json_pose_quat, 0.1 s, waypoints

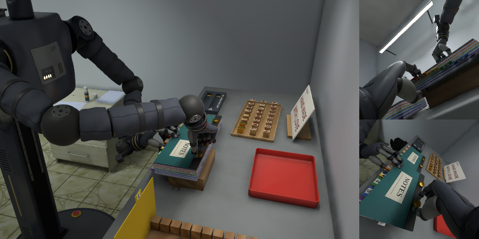R 619 5 891, -1 0 -100, 8 100 0, 11, tips 16 29 124, 15 64 125, 7 44 63, -10 42 57, -22 41 52. L 501 114 848, 99 2 -17, -17 -1 -99, 34, tips 15 -21 124, 24 -71 125, 7 -71 125, -11 -43 55, -22 -42 51. Base. Camera 846 -816 1433, -29 84 -45, 95 32 -2
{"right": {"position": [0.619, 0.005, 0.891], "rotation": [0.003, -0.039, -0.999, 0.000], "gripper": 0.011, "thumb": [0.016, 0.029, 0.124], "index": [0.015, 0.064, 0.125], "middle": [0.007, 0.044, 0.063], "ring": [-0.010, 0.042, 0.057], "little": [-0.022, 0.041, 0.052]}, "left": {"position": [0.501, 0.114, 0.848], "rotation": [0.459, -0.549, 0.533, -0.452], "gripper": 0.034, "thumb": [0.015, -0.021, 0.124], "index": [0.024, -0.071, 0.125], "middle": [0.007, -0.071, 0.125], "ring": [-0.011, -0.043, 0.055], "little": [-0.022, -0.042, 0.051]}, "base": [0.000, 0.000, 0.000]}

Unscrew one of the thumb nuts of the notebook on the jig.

{"right": {"position": [0.617, 0.005, 0.891], "rotation": [0.001, -0.155, -0.988, 0.003], "gripper": 0.013, "thumb": [0.016, 0.027, 0.124], "index": [0.015, 0.066, 0.125], "middle": [0.006, 0.044, 0.064], "ring": [-0.010, 0.041, 0.058], "little": [-0.021, 0.040, 0.053]}, "left": {"position": [0.501, 0.114, 0.849], "rotation": [0.453, -0.553, 0.538, -0.446], "gripper": 0.020, "thumb": [0.020, -0.068, 0.103], "index": [0.021, -0.049, 0.118], "middle": [0.006, -0.051, 0.117], "ring": [-0.010, -0.044, 0.055]}}
